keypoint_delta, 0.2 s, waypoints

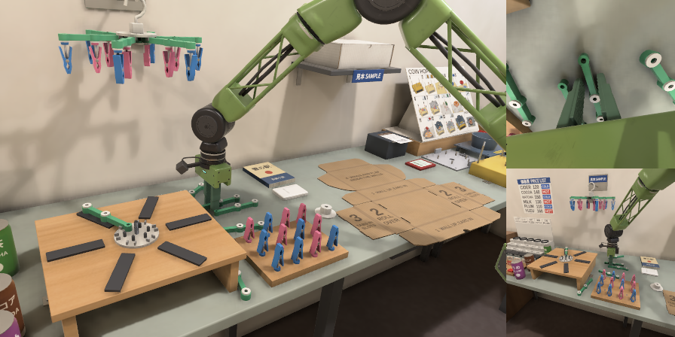R -79 499 872, 0 100 0, -58 0 82, 23. Base. Camera 497, 3 40 92, 100 -7 0

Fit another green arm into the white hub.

R499500500487500518514500481 B500500500
